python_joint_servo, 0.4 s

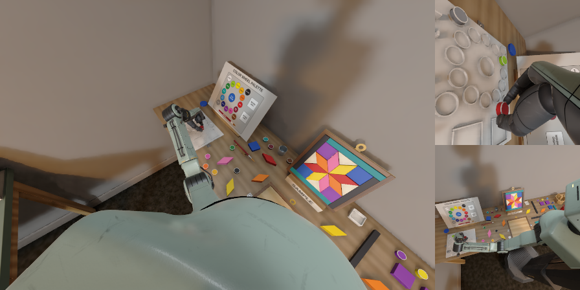R joints -53 32 79 -38 -86 12, 576 437 65, 20 -43 -88, 90 44 -1, 12, tips 20 34 149, 21 77 151, 8 54 76, -13 51 68. Torso joints 576. Base. Camera 92 37 765, 49 29 -82, 51 -86 0
arm.servo_j([-0.931, 0.565, 1.380, -0.660, -1.500, 0.202])
arm.gripper.move(0.012)
arm.move_thumb(0.020, 0.034, 0.149)
arm.move_index(0.021, 0.077, 0.151)
arm.move_middle(0.008, 0.054, 0.076)
arm.move_ring(-0.013, 0.051, 0.068)
torso.move(0.576)
base.move(0.000, 0.000, 0.000)

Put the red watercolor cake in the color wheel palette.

arm.servo_j([-0.949, 0.599, 1.232, -0.674, -1.414, 0.296])
arm.gripper.move(0.000)
arm.move_thumb(0.022, 0.051, 0.144)
arm.move_index(0.023, 0.061, 0.146)
